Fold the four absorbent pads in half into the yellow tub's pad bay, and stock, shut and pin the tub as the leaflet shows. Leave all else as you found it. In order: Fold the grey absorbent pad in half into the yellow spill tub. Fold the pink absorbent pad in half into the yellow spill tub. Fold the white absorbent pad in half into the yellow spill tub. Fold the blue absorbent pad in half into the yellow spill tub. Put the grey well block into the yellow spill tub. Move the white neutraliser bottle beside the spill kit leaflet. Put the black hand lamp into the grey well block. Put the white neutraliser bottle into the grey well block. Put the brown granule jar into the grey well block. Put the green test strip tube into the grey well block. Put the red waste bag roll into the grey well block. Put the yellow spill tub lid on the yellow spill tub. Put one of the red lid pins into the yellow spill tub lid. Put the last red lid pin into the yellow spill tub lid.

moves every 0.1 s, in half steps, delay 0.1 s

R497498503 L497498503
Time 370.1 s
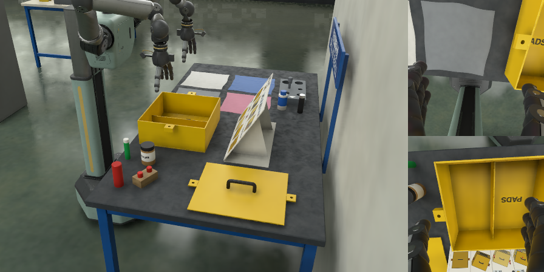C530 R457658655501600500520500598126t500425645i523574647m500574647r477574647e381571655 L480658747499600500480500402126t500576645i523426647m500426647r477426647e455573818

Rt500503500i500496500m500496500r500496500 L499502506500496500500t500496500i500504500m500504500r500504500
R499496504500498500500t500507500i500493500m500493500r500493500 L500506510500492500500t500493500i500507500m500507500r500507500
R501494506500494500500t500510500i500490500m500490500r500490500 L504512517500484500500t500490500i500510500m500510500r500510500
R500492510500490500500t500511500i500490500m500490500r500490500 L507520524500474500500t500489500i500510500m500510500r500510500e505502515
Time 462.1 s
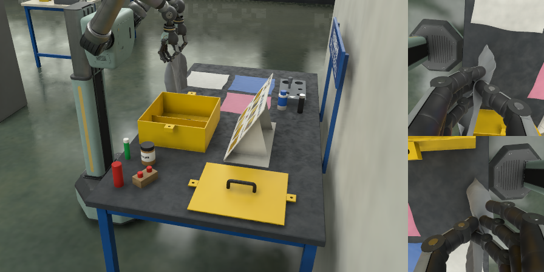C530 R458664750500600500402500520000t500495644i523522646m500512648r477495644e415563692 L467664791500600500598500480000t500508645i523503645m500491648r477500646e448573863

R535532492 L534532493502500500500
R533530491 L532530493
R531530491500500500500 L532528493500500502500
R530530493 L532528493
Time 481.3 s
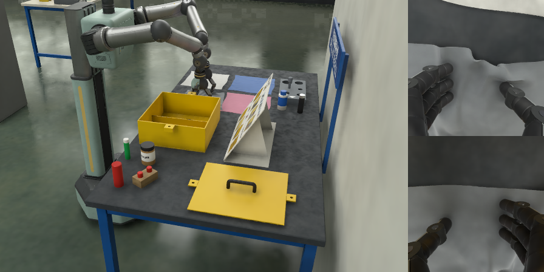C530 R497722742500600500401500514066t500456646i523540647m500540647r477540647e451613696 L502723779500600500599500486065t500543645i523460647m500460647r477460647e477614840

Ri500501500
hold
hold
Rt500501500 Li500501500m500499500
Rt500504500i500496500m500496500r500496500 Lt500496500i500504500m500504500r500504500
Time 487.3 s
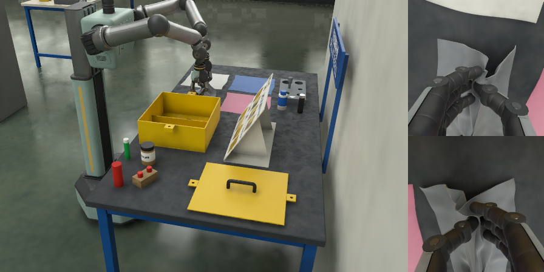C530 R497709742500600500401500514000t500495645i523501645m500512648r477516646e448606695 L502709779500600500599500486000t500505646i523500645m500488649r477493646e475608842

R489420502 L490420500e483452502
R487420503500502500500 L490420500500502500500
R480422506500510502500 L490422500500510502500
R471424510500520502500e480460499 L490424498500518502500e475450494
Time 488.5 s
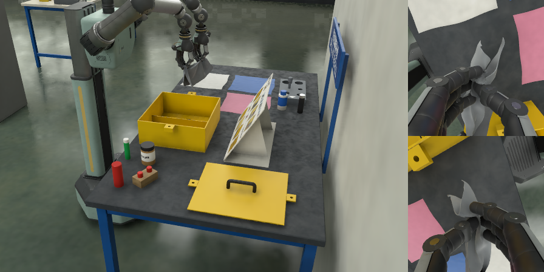C530 R476671750500600500420500560000t500495644i523501645m500512648r477516646e433580691 L497671778500600500580500440000t500505646i523500645m500488649r477494645e462581843

R456462515500534500500e480476499 L491462494500534500500
R460466515500532500500e475472502 L491464496500532500500
R466472513500524500500e483478504 L493472496500524500500
R478482507500514500500e493490503 L494484499500514500500
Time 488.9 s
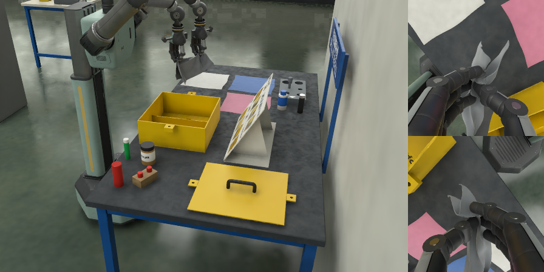C530 R468663754500600500437500577000t500495644i523501645m500512648r477516646e429575691 L496663777500600500563500423000t500505645i523500645m500488649r477494645e458576842

L498492500500506500500
R498498500500502502500
hold
hold
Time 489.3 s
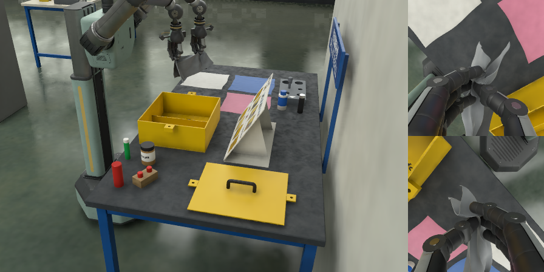C530 R466662754500600500440500580000t500495644i523501645m500512648r477516646e427573691 L496662776500600500560500420000t500505645i523500645m500488649r477494645e457574841

hold
hold
hold
hold
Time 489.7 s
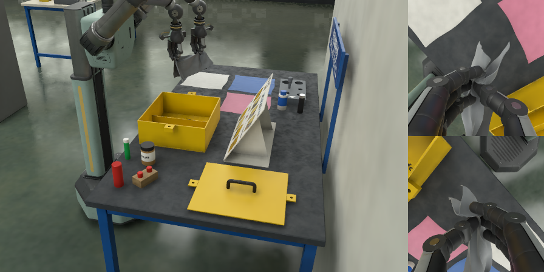C530 R466662754500600500440500580000t500495644i523501645m500512648r477516646e427573691 L495661777500600500560500420000t500505645i523500645m500488649r477494645e457574841

hold
hold
hold
hold
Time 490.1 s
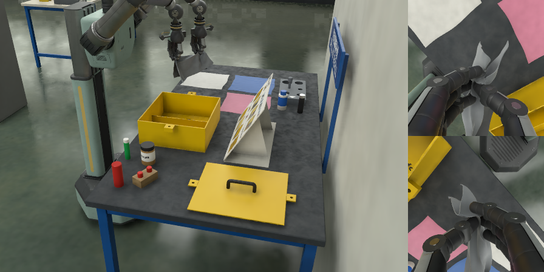C530 R466662754500600500440500580000t500495644i523501645m500512648r477516646e427573691 L495662777500600500560500420000t500505645i523500645m500488649r477494645e457574841

hold
hold
hold
hold
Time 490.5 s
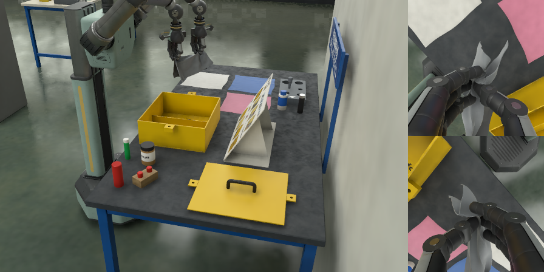C530 R466662754500600500440500580000t500495644i523501645m500512648r477516646e427573691 L495662777500600500560500420000t500505645i523500645m500488649r477494645e457574841

hold
hold
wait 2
B500501498
B502503492
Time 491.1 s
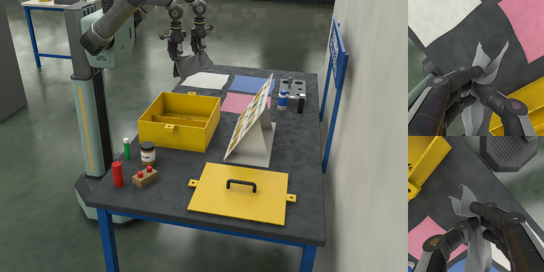C530 R466662754500600500440500580000t500495644i523501645m500512648r477516646e427573691 L495662777500600500560500420000t500505645i523500645m500488649r477494645e457574841

B505506483
B509509472
B512512461
B515516451
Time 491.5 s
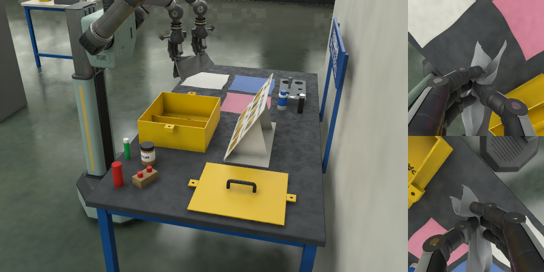C530 R467661751500600500444500583000t500495644i523501645m500512648r477516646e426573690 L497661772500600500556500417000t500505645i523500645m500488649r477494645e462574838

L498500500 B518519443
B520520437
B521521432
B523524425
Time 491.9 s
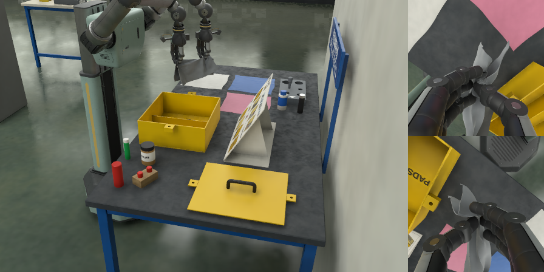C530 R470662740500600500459500591000t500495644i523501645m500512648r477516646e419573687 L504662756500600500542500409000t500505645i523500645m500488649r477494645e480574827

B524525422
B525525420
B525525420
B525524422
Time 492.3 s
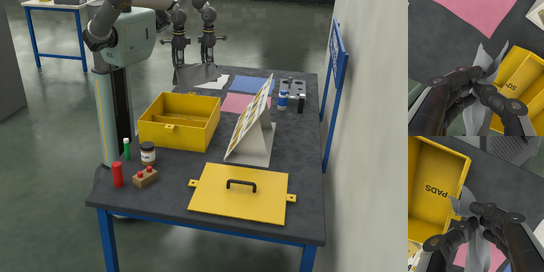C530 R471662724500600500481500598000t500495644i523501645m500512648r477516646e409573684 L507662731500600500519500402000t500505645i523500645m500488649r477494645e500574806

B524524424
B522523428
B520520435
B519519440
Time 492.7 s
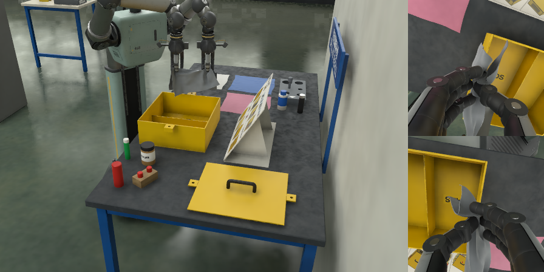C530 R469662708499600500504500600000t500495644i523501645m500512648r477516646e399573683 L506662707500600500497500400000t500505645i523500645m500488649r477494645e516574782

B516517447
B513514456
B510511466
B507508477
